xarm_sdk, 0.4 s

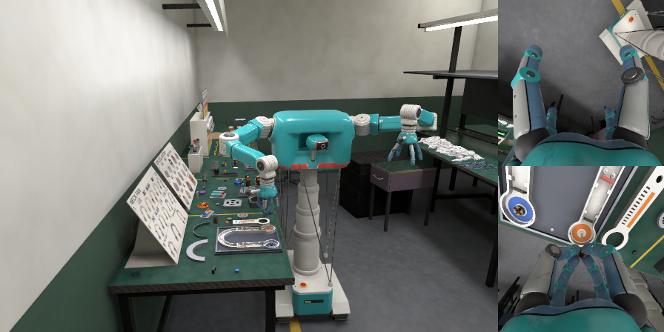R 546 -293 900, -1 1 -100, -93 38 1, 10, tips 0 -11 123, 12 0 123, 0 12 123, -12 0 122. L 394 359 1071, 0 0 -100, 0 -100 0, 126, tips 0 73 123, 73 0 123, 0 -73 123, -73 0 123. Base. Camera 1866 -412 1516, -95 3 -30, 4 100 -2
right.set_servo_cartesian([546.2, -293.4, 899.7, 179.5, 0.3, -112.1])
right.set_gripper_position(69)
right.move_thumb(0.0, -11.4, 122.5)
right.move_index(11.7, 0.0, 122.7)
right.move_middle(0.0, 12.2, 122.8)
right.move_ring(-12.0, 0.0, 122.0)
left.set_servo_cartesian([394.4, 359.2, 1071.3, -180.0, 0.2, 0.1])
left.set_gripper_position(850)
left.move_thumb(0.0, 72.7, 123.1)
left.move_index(72.8, 0.0, 123.1)
left.move_middle(0.0, -72.8, 123.1)
left.move_ring(-72.8, 0.0, 123.1)
base.move(0.0, 0.0, 0.0)

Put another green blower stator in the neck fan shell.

right.set_servo_cartesian([544.8, -292.9, 890.9, 179.5, 0.3, -112.1])
right.set_gripper_position(0)
right.move_thumb(0.0, 8.9, 109.2)
right.move_index(-17.5, 0.0, 101.3)
right.move_middle(0.0, -18.6, 99.9)
right.move_ring(15.4, 0.0, 102.2)
left.set_servo_cartesian([394.2, 359.2, 1071.4, -180.0, 0.1, 0.1])
base.move(-0.4, 0.0, 0.0)
